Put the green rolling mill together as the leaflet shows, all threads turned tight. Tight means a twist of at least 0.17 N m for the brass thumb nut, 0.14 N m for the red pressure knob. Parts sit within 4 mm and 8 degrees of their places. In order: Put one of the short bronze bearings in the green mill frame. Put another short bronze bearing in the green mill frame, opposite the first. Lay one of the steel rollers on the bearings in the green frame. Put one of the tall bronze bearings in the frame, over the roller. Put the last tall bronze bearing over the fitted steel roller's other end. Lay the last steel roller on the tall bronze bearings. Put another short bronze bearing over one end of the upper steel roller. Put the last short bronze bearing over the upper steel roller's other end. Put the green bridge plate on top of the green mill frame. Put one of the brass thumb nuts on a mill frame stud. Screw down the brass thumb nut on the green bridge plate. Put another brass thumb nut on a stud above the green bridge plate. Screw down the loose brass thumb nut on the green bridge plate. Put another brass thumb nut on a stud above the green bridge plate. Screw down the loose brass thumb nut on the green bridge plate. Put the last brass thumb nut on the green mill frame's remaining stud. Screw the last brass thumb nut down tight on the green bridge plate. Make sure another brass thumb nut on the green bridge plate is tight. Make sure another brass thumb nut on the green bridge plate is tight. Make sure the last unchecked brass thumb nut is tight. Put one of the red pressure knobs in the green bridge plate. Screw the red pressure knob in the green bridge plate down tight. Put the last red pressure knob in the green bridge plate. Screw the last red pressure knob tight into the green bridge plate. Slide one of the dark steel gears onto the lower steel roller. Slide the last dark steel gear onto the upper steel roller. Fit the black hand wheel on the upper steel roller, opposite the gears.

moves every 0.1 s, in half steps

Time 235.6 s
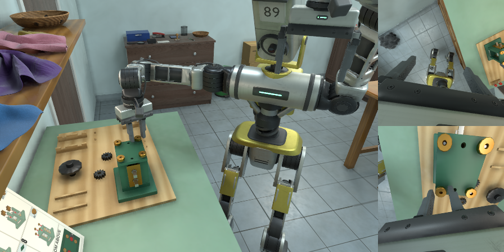C531 R455625441500600500419500442032e452588510 L561547381500600500409500541110e616520419

R502500499500452500500
R501500497500408500500
R501500497500390500500
R500500500500388500500
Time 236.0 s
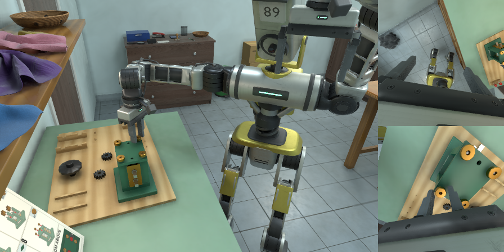C531 R455625440500600500464500407032e452588510 L561547381500600500409500541110e616520419

R500500500500386500500
R500500500500386500500
R500500500500386500500e501494502 Le500502500
R500500500500386500500
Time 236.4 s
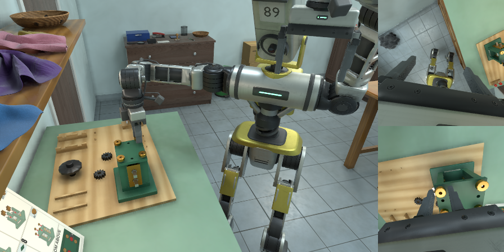C531 R456625440500600500548500412032e452588510 L561547381500600500409500541110e616520419

R500500500500386500500
R501502502502386499500
R500500500500386500500
R500498500500388500500
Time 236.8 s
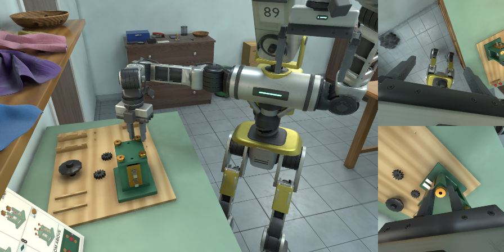C531 R456625440500600500598500481032e452588510 L561547381500600500409500541110e616520419

R498500501500388500500
R500500500500386500500
R500500500500386500500
R500500500500386500500
